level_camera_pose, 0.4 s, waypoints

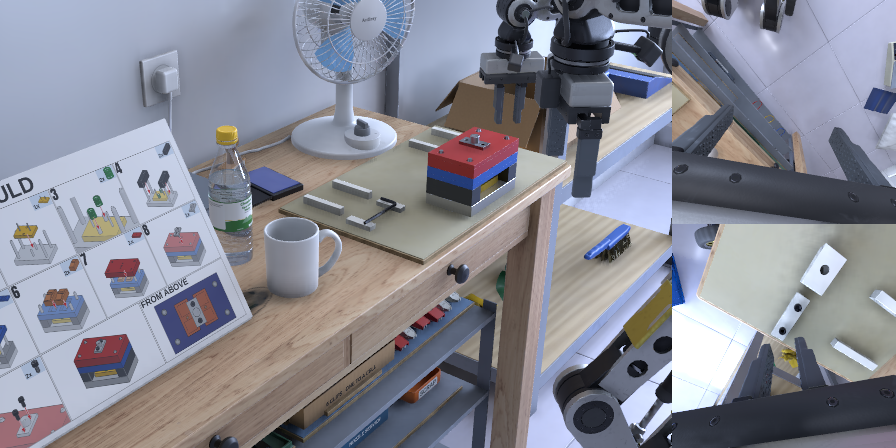R 328 679 1779, 0 100 0, -99 0 -12, 26. L 275 471 1075, 0 100 0, 5 0 -100, 110. Base. Camera 754, 0 46 89, 100 0 0
R582670695500600500401500488026 L569618519500600500505500400110 B500500500

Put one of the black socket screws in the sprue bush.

R582679695500600500401500488026
